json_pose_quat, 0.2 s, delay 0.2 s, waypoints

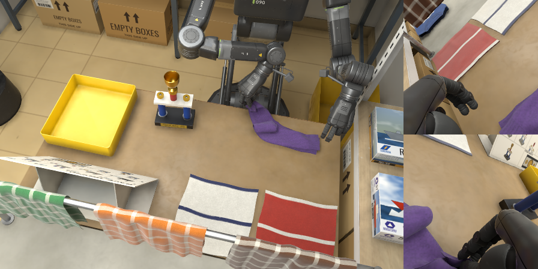R 412 -35 54, 1 0 -100, 71 -70 1, 0, tips 14 38 124, 23 49 125, 5 50 125, -10 43 56, -22 42 51. L 547 242 126, 0 0 -100, -96 28 0, 44, tips 15 -17 125, 24 -76 125, 6 -76 125, -10 -40 66, -21 -39 59. Base. Camera 1293 -112 1173, -53 -7 -84, -14 99 1
{"right": {"position": [0.412, -0.035, 0.054], "rotation": [0.002, 0.922, 0.388, 0.004], "gripper": 0.000, "thumb": [0.014, 0.038, 0.124], "index": [0.023, 0.049, 0.125], "middle": [0.005, 0.050, 0.125], "ring": [-0.010, 0.043, 0.056], "little": [-0.022, 0.042, 0.051]}, "left": {"position": [0.547, 0.242, 0.126], "rotation": [0.000, -0.598, 0.801, 0.002], "gripper": 0.044, "thumb": [0.015, -0.017, 0.125], "index": [0.024, -0.076, 0.125], "middle": [0.006, -0.076, 0.125], "ring": [-0.010, -0.040, 0.066], "little": [-0.021, -0.039, 0.059]}, "base": [0.000, 0.000, 0.000]}

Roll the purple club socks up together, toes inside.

{"right": {"position": [0.408, -0.035, 0.053], "rotation": [0.001, 0.928, 0.371, -0.001], "gripper": 0.001, "thumb": [0.019, 0.072, 0.108], "index": [0.018, 0.033, 0.118], "middle": [0.005, 0.036, 0.116], "ring": [-0.010, 0.044, 0.055], "little": [-0.021, 0.041, 0.051]}, "left": {"position": [0.547, 0.242, 0.127], "rotation": [0.001, -0.604, 0.797, 0.001], "gripper": 0.045, "thumb": [0.014, -0.018, 0.124], "index": [0.024, -0.075, 0.126], "middle": [0.006, -0.077, 0.125], "ring": [-0.010, -0.041, 0.066], "little": [-0.022, -0.040, 0.059]}, "base": [0.000, 0.000, 0.001]}
